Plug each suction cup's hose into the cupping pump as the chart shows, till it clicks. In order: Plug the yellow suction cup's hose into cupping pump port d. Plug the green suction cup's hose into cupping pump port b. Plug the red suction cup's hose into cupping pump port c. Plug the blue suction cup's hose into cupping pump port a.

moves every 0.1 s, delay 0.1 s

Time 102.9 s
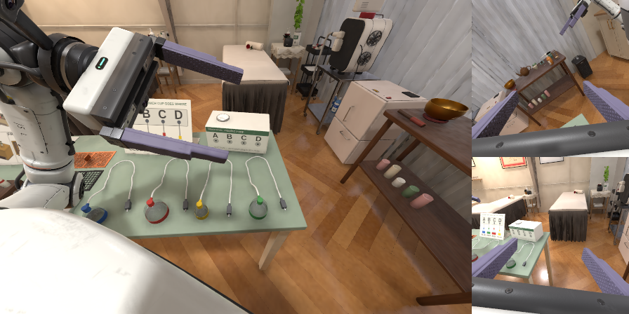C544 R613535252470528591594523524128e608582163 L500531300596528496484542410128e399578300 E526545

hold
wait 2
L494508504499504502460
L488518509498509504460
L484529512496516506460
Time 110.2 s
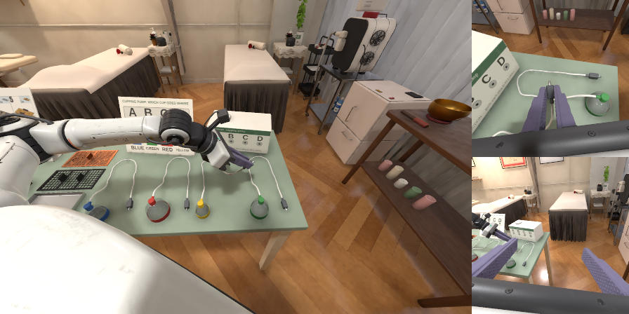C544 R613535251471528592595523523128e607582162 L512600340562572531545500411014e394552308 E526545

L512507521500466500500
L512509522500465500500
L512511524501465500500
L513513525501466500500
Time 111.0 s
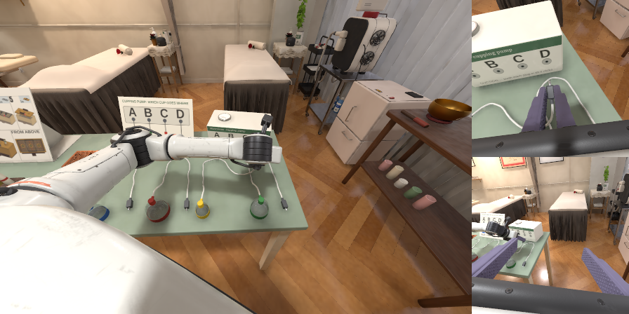C544 R613535251471528592595523523128e607582162 L522609360512572568598500483014e438567322 E526545

L502506511
L500503504
hold
hold
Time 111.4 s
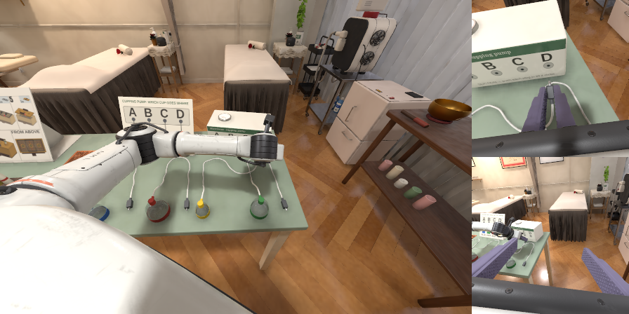C544 R613535251471528592595523523128e607582162 L523611364510572569599500486014e442565323 E526545

L500488499500500500509
L500474499501500500500e501482506
L500463499e503473508
L499457501501500500500e501473507
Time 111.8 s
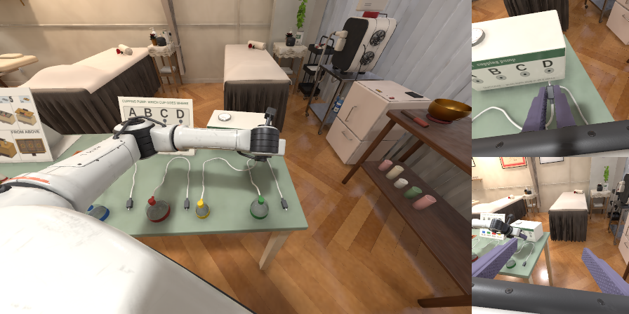C544 R613535251471528592595523523128e607582162 L523604363510571570599500486014e442562324 E526545

L501455507502500500500e502474506
L503459514503500500500e504471505
L506473527503499500500e505478503
L507490538504500499500e504491501
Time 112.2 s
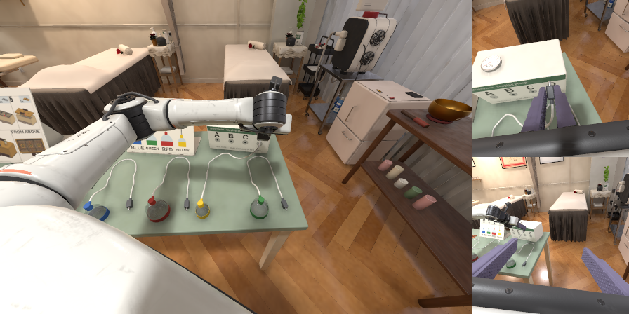C544 R614535251471528592595523523128e607582163 L524585368510569572599500486015e443550327 E526545

L506503536504500499500e502501500
L505508528504500499500e503502500
L504510519e502503500
L502510513502501500500e499507499
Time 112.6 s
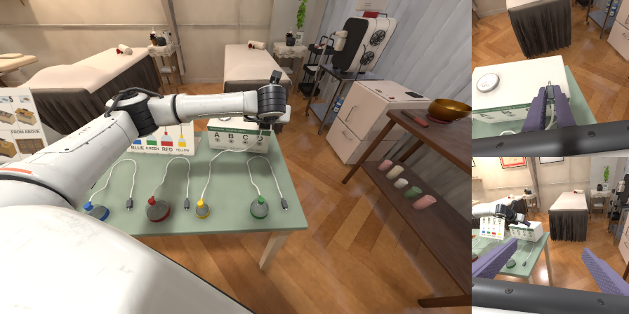C544 R613535251471528592595523523128e607581162 L526586382510565575599500487015e445547327 E526545

L502510510e501506499
L502510510
L502512510500500500509
L501513510
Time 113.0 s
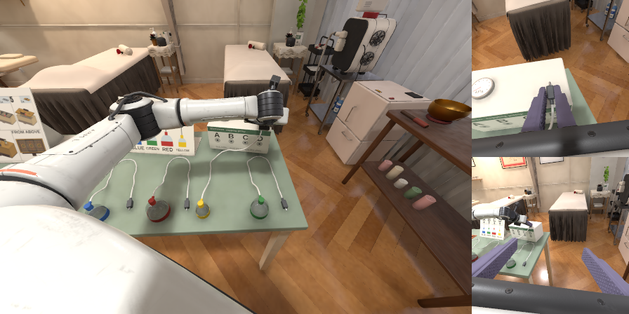C544 R614535251471528592595523523128e607582163 L527589386510564576599500486015e446549327 E526545

L500510507
hold
L499505502
L499503501499500500500
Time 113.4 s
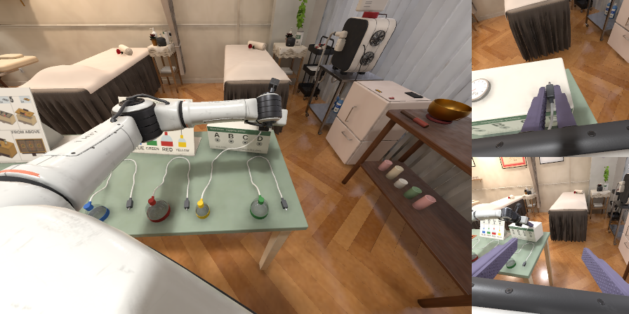C544 R613535251471528592595523523128e607582163 L528592389511564576599500486016e446551327 E526545

L499499501497500500500
L499495500493499501500
L499492497489499502500
L499492493485500502500
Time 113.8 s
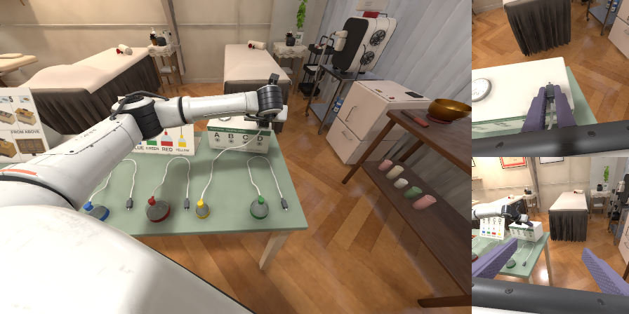C544 R613535251471528592595523523128e607582162 L527591389510568573599500486015e447549327 E526545

L499495490483500502500
L499497489483500502500
L499500490484500503500
L499502492484500503500
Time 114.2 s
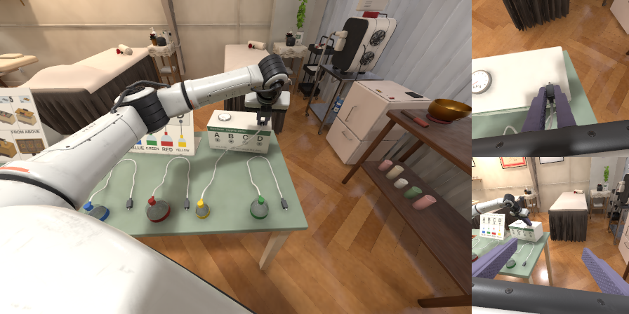C544 R613535251471528592595523523128e607582162 L527589385507585552599500486015e451545327 E526545

L499506496486500502500
L500508501490500501500
L500508504495500500500
L501507507498500500500
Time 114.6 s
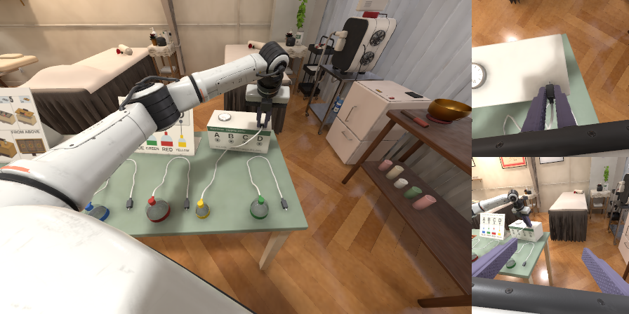C544 R613535251471528592595523523128e607582163 L527591384505594535599500486016e458542326 E526545

L500508509
L501506507
L500504504
L500504503501500500500
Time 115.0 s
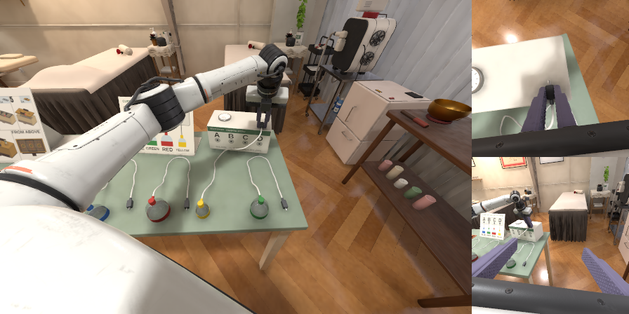C544 R614535251471528592595523523128e607582163 L527593386505594533599500486016e460543326 E526545

hold
hold
hold
L500503502500500500490
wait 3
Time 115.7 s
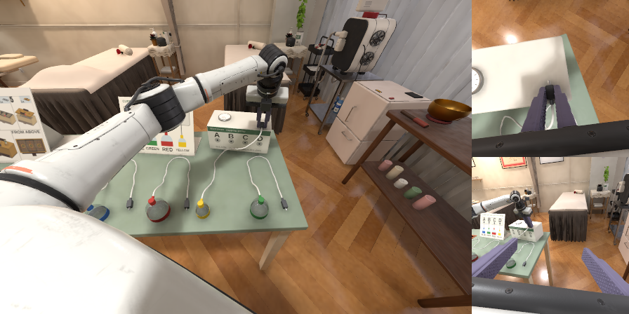C544 R614535251471528592595523523128e607582163 L527593386505594533599500486015e460543326 E526545

hold
hold
L499496497
L498489491
L497488478
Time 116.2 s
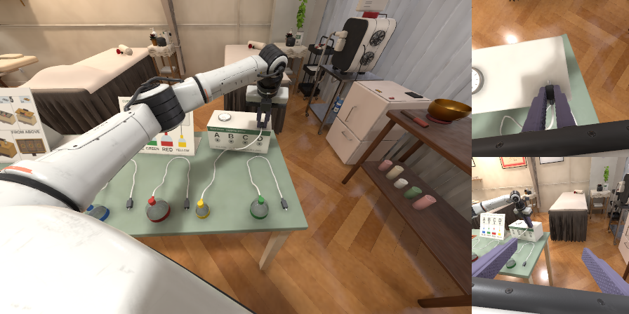C544 R613535251471528592595523523128e607582162 L527593386505594534599500486014e460542326 E526545

L495496467
L495511467
L496524473
L497534484
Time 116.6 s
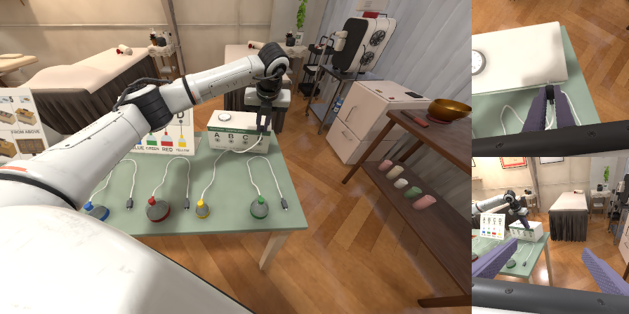C544 R613535251471528592594523523128e607582163 L525592374505594535599500486014e452544327 E526545

L499538493
L500534499
L500526501
L501519501
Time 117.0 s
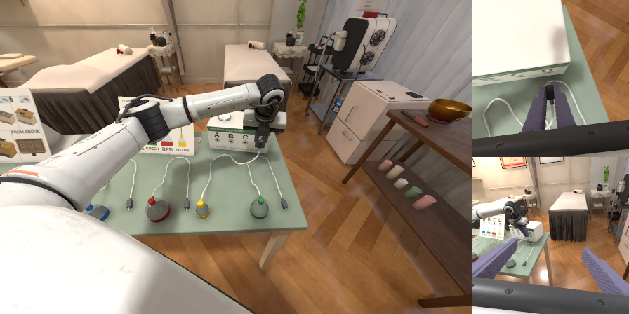C544 R613535251471528592595523523128e607582162 L524607370505594534599500486014e450552326 E526545

L501513501
L500507501
hold
hold
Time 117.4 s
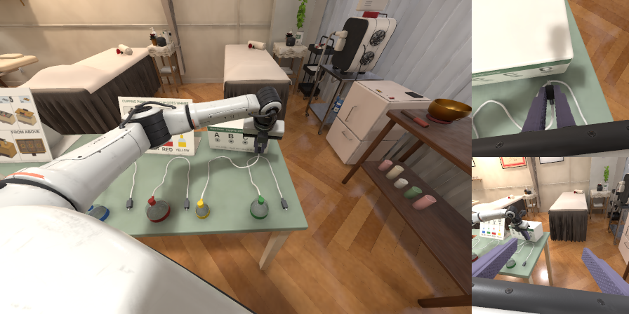C544 R613535251471528592595523523128e607582162 L525613370505594534599500486014e450555326 E526545

hold
L501499503
L501499506
L501499508
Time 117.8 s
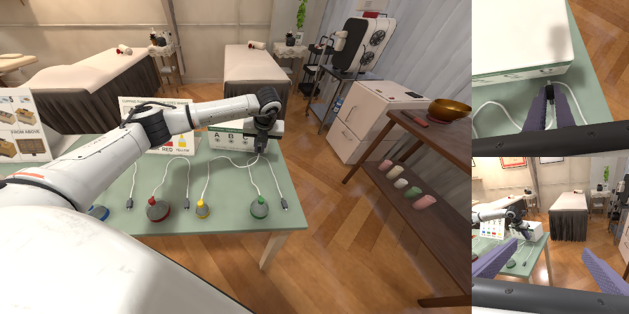C544 R613535251471528592595523523128e607582162 L525613371505594534599500486014e450555326 E526545

L501500508
L501500507
L501500507
L501500508
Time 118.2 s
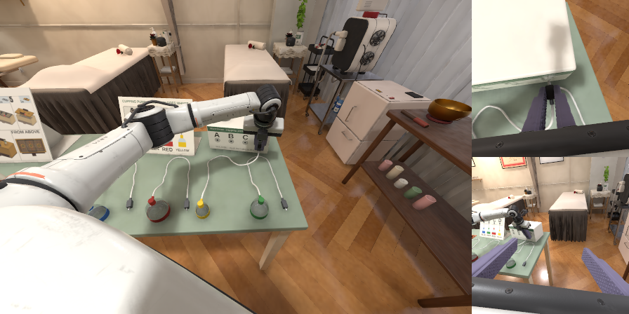C544 R613535251471528592595523523128e607582162 L525613374505594533599500486014e451554326 E526545

L501499509
L501499510
L502499512
L502500513
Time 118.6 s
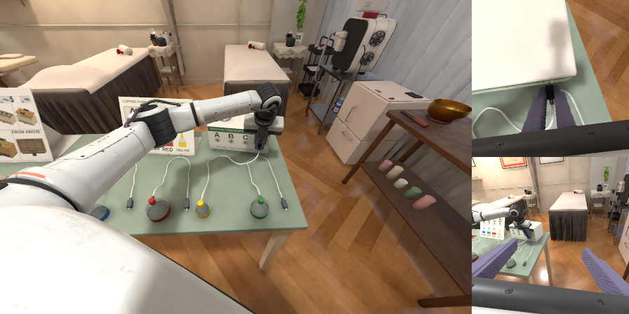C544 R614535251471528592595523523128e607582163 L525613376504595532599500486014e453554326 E526545

L502500513
L501500510503500499500
hold
hold
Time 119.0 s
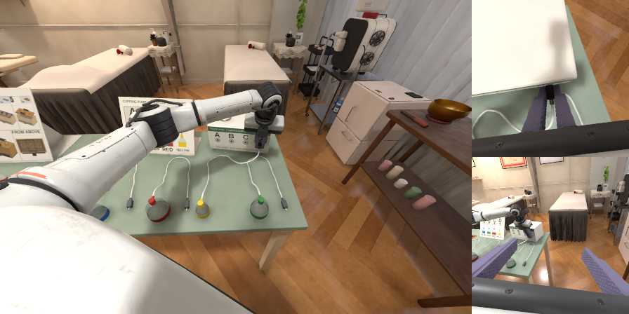C544 R614535251471527592595523523128e607582163 L526613378504595532599500486014e455554326 E526545

hold
L499499503
L499499499
L499499498
hold
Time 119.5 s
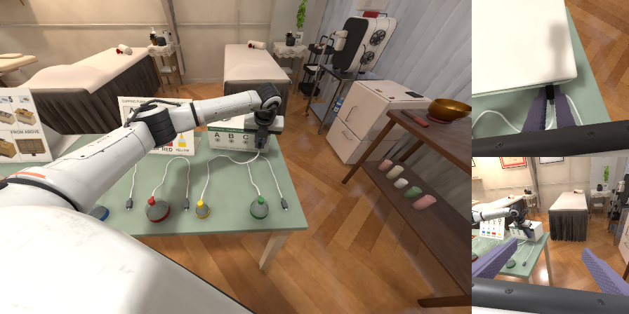C545 R613535251471528592595523523128e607582162 L526613377505594534599500486014e453554325 E526545

hold
L499499499500500500522
hold
hold
L499500499
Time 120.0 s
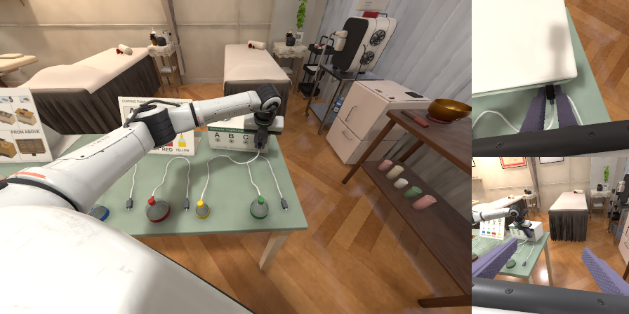C544 R613535251471528592595523523128e607582162 L526613377505594534599500486029e453554325 E526545

hold
hold
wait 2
L500489494500501500500
L501478488500504500500
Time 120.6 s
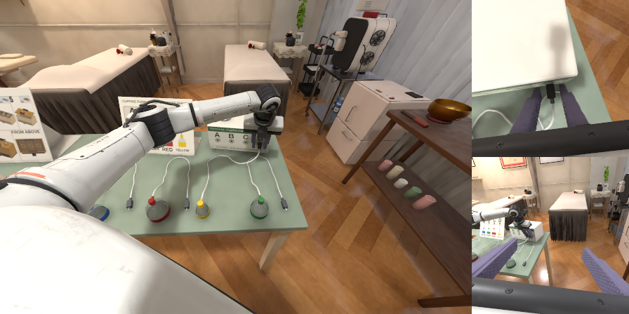C544 R613535251471528592595523523128e607582162 L526613377505594534599500486036e453554326 E526545

L503472481501514500500
L505472475503526500500
L505476474503531499500
L506482475502532498500
